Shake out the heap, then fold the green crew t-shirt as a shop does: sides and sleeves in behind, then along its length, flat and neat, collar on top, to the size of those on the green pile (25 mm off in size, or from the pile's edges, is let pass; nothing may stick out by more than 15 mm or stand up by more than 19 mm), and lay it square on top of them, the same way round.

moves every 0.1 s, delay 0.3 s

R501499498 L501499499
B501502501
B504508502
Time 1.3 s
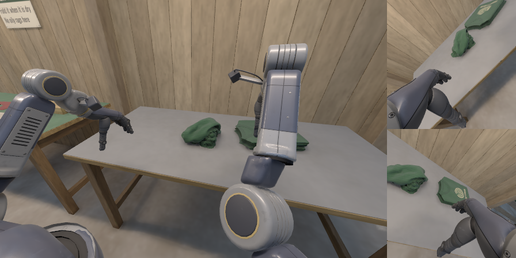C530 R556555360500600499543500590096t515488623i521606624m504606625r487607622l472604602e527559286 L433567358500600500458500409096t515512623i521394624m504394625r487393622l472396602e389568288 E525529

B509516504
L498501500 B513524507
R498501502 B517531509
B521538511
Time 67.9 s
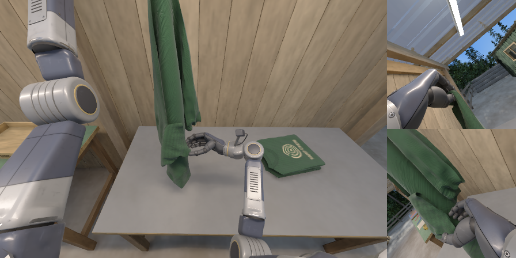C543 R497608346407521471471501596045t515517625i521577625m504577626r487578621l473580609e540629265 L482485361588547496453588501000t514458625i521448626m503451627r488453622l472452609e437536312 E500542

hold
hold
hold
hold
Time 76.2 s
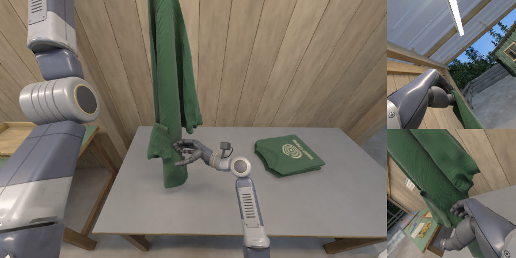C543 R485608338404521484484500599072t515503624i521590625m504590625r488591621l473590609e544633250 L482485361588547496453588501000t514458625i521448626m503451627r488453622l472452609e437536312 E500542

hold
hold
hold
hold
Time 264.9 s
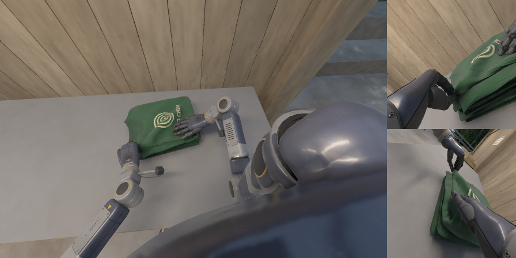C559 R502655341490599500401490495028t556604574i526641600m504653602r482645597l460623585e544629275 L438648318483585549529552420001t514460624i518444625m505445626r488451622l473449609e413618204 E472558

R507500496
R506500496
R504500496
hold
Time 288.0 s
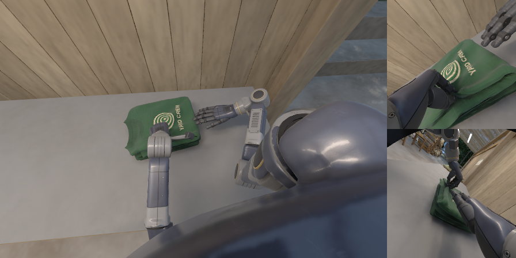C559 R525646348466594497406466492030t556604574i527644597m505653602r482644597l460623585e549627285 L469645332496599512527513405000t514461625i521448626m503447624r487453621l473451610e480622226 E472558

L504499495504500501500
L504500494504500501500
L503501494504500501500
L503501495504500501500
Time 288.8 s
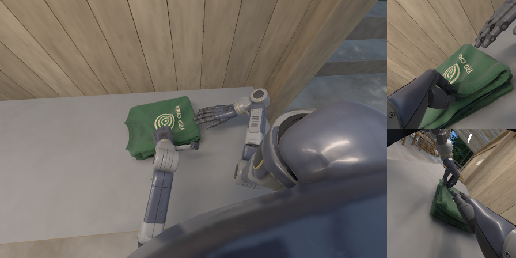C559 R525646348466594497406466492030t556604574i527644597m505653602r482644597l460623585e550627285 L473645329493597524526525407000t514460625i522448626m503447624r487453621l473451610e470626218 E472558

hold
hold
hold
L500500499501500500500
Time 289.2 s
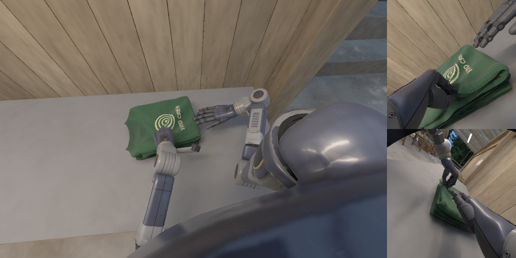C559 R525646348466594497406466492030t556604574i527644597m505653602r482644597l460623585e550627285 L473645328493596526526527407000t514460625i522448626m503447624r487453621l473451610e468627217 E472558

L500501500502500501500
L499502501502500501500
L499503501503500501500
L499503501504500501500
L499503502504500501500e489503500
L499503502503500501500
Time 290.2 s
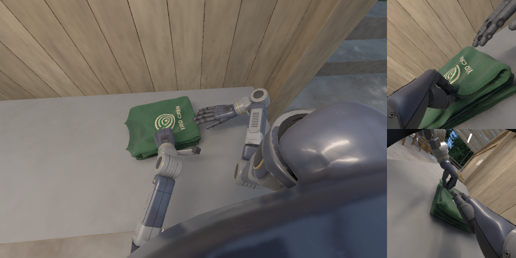C559 R525646348466594497406466492030t556604574i527644597m505653602r482644597l460623585e550627285 L473647331490594533526535410000t514460624i522448626m503447624r487453621l473451610e463628216 E472558

L500500499
hold
hold
hold
hold
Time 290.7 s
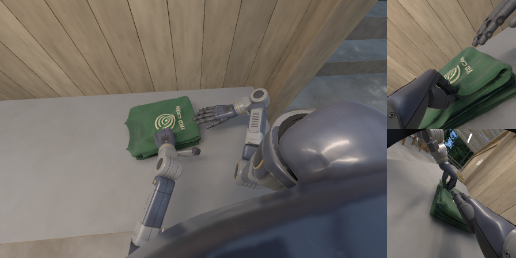C559 R525646348466594497406466492030t556604574i527644597m505653602r482644597l460623585e550627285 L473648331490593536525537411000t514460624i522448626m503447624r487453621l473451610e461628216 E472558

hold
L500499498t506465481i497523489m501507496r500499501l499499500
L500498496t504482492i499508496m501498499r500491501l498493501
L501498496t502507499i499490499m501487501r499484501l498480501
L501498496t501517500i499484499m501486500r500483500l500480500
L501497496t501520501i499484499m500486501r501489499l501486499
L500497495i500489500m500493501r501491499l502494499
L500497495i500496500l501497499
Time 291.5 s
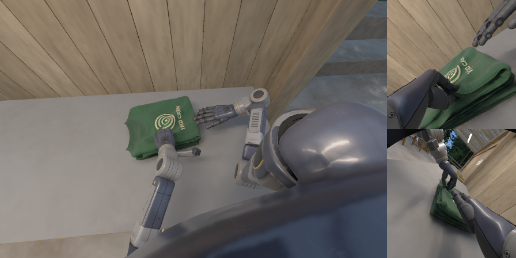C559 R525646348466594497406466492030t556604574i527644597m505653602r482644597l460623585e550627285 L473648331490593536526537411001t514459623i522445626m504442624r487444622l471442611e460628216 E472558

L500497496t500501500
L501498496t500499500i500501500m500501500
L501498496
hold
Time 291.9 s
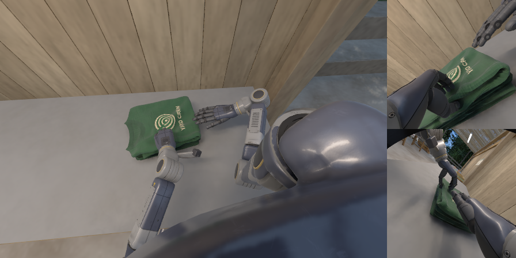C559 R525646348466594497406466492030t556604574i527644597m505653602r482644597l460623585e550627285 L473647329490593536525537411034t515478624i521429625m504429626r488430621l472428610e458628215 E472558

hold
hold
R500499499500501500500 L499496496501501500500
R502499500500502500500 L498492492502502501500
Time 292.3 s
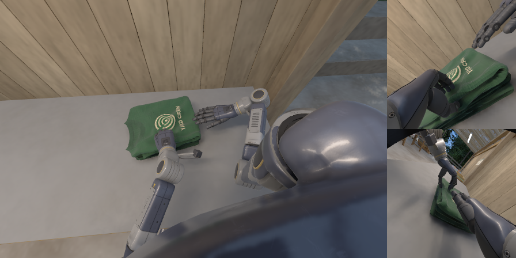C559 R525646348466594497406466492030t556604574i527644597m505653602r482644597l460623585e550627285 L474646328490593536526537411032t515477624i521430625m504430626r488429621l472427609e457628215 E472558

R503498500500503501500 L497488489502502501500
R504497501500504501500 L497486488502503500500
R506497501500504501500 L495486491502506500500
R507497501501505501500 L491487495502507500500
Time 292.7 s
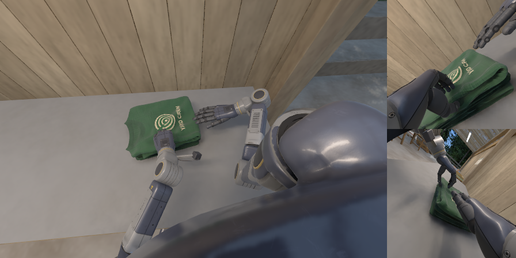C559 R525646348466594498406466494030t556604574i527644597m505653602r482644597l460623585e549627285 L473644326490592538523539411032t515477624i521430625m504430626r488429621l472427609e452629215 E472558

R506498502501505501500 L487488497501508500500
R506497502500505501500 L485488497501508500500
R507497502500505501500 L483489498501508500500
R507497501500505501500 L482490498501509500500e467488498
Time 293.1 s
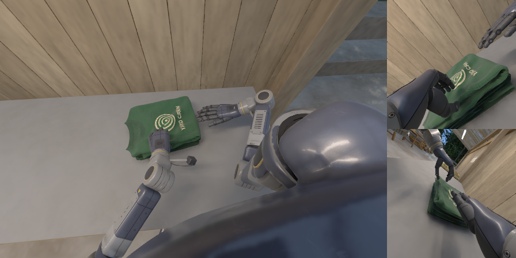C559 R528645349464593501407464500030t556604574i527644597m504653602r482644597l460623585e550627284 L471638324493591541516542410032t515477624i521430625m504430626r488429621l472427609e436628218 E472558

R507497501500505500500 L481491497501509500500
R507497502501505500500 L482493497501508500500
R506497502501505501500 L485494498501508500500
R506497502500505501500 L487496499501508500500
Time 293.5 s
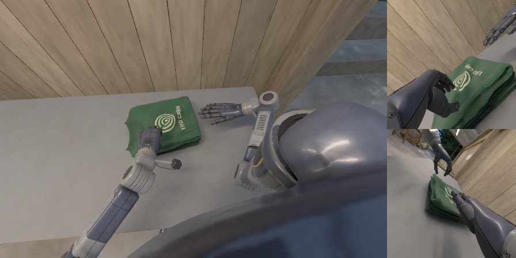C559 R531644351463593503408463507030t556604574i527644597m505653602r482644597l460623585e550627284 L463633323498590543504543410032t515477624i521430625m504430626r488429621l472427609e420623218 E472558

R507497502500505501500 L490498500501508500500
R507497502500505501500 L492499501500507500500
R507498502500505501500 L493500504500506500500
R507498502501505501500 L494500508500506500500
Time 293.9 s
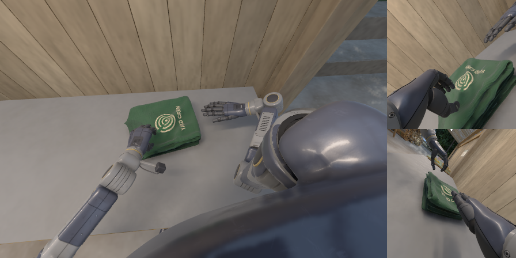C559 R534643352462592506409462514030t556604574i527644597m505653602r482644597l460623585e550627283 L457631323504590544492544411032t515477624i521430625m504430626r488429621l472427609e407616217 E472558

R507497501501505501500 L494500513500506500500
R507497502500505501500 L493500516500506500500
R507497502500506501500 L494500518500506500500
R507497502500506501500 L494501521500506500500
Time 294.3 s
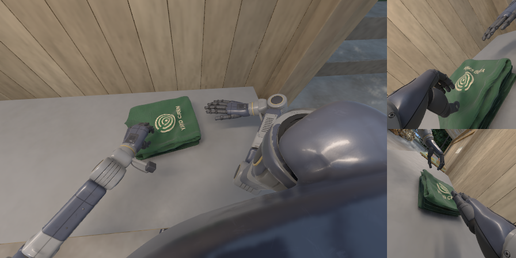C559 R537642354461592510411460521030t556604574i527644597m505653602r482644597l460623585e549628282 L454631326508590543483544412032t515477624i521430625m504430626r488429621l472427609e398609219 E472558

R507497502501505501500 L494501524500507500500
R507497502501505501500 L494502526500507500500
R507497502500505501500 L495502528500506500500
R507497501500505501500 L496503530500506500500
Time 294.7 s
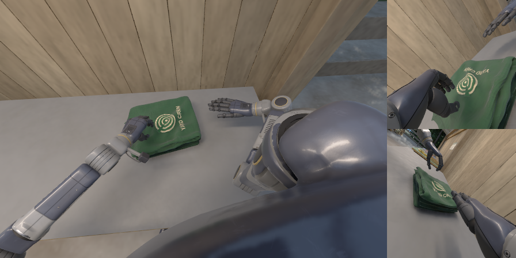C559 R540641355461591513414459529030t556604574i527644597m504653602r482644597l460623585e549628282 L452632335512590541475543413032t515477624i521430625m504430626r488429621l472427609e391601228 E472558

R507497501500505501500 L496504532500506500500
R506498502500505501500 L496505532500506500500
R506498502500504501500 L497504531501505500500
R506498501501504500500 L497504527501504500500
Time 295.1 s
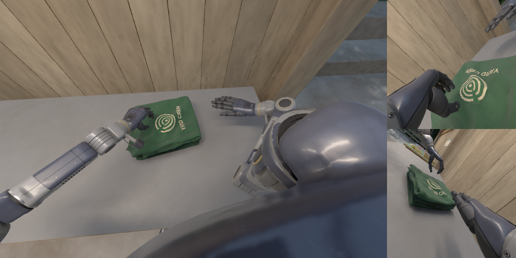C559 R543639356461590517417457535030t556604574i527644597m505653602r482644597l460623585e549628281 L450633348516591539466543416032t515477624i521430625m504430626r488429621l472427609e386588243 E472558

R504498500501503500500 L498504520500503500500
R502498500500502500500 L499501514500502500500
L500500507
hold
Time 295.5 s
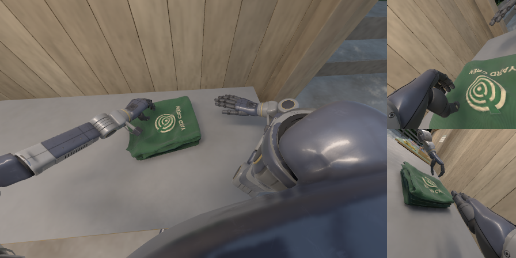C559 R546639357461590520419456540030t556604574i527644597m505653602r482644597l460623585e549628280 L448636361519590538460543419032t515477624i521430625m504430626r488429621l472427609e387571260 E472558

R500499498
hold
hold
hold
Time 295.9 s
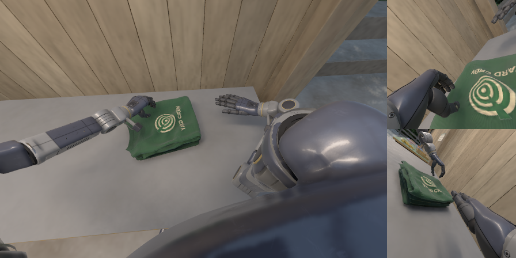C559 R546639358461590520420456541030t556604574i527644597m505653602r482644597l460623585e549628280 L448636364519590538459543419032t515477624i521430625m504430626r488429621l472427609e390565266 E472558

L500499498
hold
L500499498
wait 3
Lt505498501i500496501m500499500
Lt528484498i501477500m500488503r500495501l500499500
Lt547465485i503455492m499458501r499478502l497491500
Lt545447468i505439475m500440492r496448493l492474494
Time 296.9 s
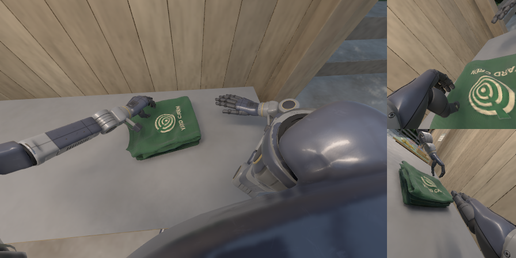C559 R546639358461590520420456541030t556604574i527644597m505653602r482644597l460623585e549628280 L448636364519590538459543419032t515477624i521430625m504430626r488429621l472427609e390565266 E472558

Lt519441457i504457477m500440478r495438478l489460483
Lt493451462i502478484m501464481r497457479l492466481
Lt485472479i501491491r499482487l496478483
Lt489489492i501494494m500491491r500492492l498490490
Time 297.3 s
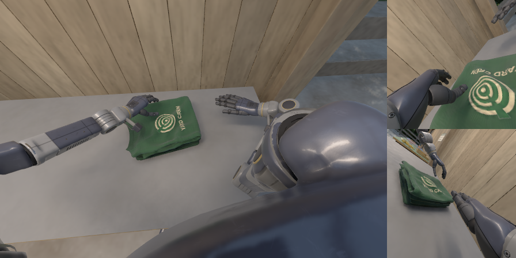C559 R546639358461590520420456541030t556604574i527644597m505653602r482644597l460623585e549628280 L448636364519590538459543419044t563444611i524383617m504388627r486402623l469415608e390565266 E472558

Lt495498500
L500502499
L500505499
L500510499500501500500
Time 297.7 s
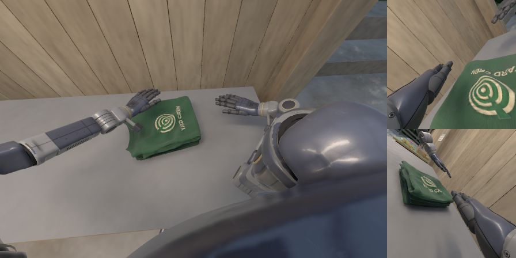C559 R546639358461590520420456541030t556604574i527644597m505653602r482644597l460623585e549628280 L448636364519590538459543419027t558396574i526358599m504351607r483359601l461379587e390565266 E472558

L500515499
L499519499
L499521499
L499522499
